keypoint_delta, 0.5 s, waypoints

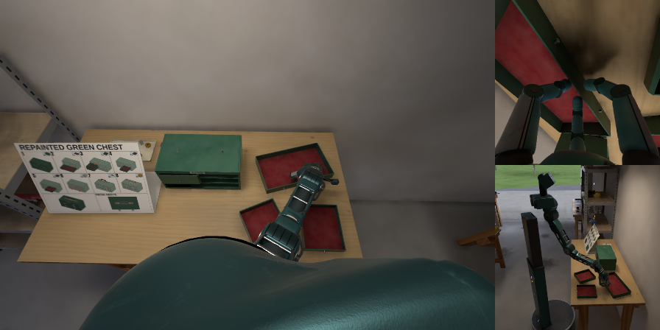R 226 838 459, -9 95 31, -72 16 -68, 25, tips 0 -20 153, 18 10 152, -19 11 152. Base. Head -26 57. Camera 876, 0 84 54, 100 0 0

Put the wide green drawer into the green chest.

R499519499489502492513497515t500510500i493496500m507496500 B500500500
